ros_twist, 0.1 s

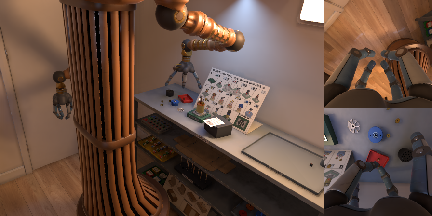R 582 118 921, -1 -1 -100, 68 73 -1, 3, tips 0 -11 178, 120 0 176, 0 12 178, -117 0 177. L -115 559 702, 0 0 -100, 99 17 0, 30, tips 0 25 179, 24 0 179, 0 -25 179, -25 0 179. Base. Camera -652 -1023 1589, 60 66 -45, 76 -65 5

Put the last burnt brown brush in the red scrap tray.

right_twist: {linear: {x: 0.106, y: -0.037, z: -0.121}, angular: {x: -0.08, y: -0.01, z: 0.18}}
right_gripper: {position: 0.000}
right_thumb: {thumb_x: 0.000, thumb_y: 0.000, thumb_z: 0.000}
right_index: {index_x: 0.000, index_y: 0.000, index_z: 0.000}
right_middle: {middle_x: 0.000, middle_y: 0.000, middle_z: 0.000}
right_ring: {ring_x: 0.000, ring_y: 0.000, ring_z: 0.000}
left_twist: {linear: {x: 0.000, y: 0.000, z: 0.000}, angular: {x: 0.00, y: 0.00, z: 0.00}}
left_gripper: {position: 0.030}
left_thumb: {thumb_x: 0.000, thumb_y: 0.000, thumb_z: 0.000}
left_index: {index_x: 0.000, index_y: 0.000, index_z: 0.000}
left_middle: {middle_x: 0.000, middle_y: 0.000, middle_z: 0.000}
left_ring: {ring_x: 0.000, ring_y: 0.000, ring_z: 0.000}
cmd_vel: {linear: {x: 0.000, y: 0.000}, angular: {z: 0.00}}
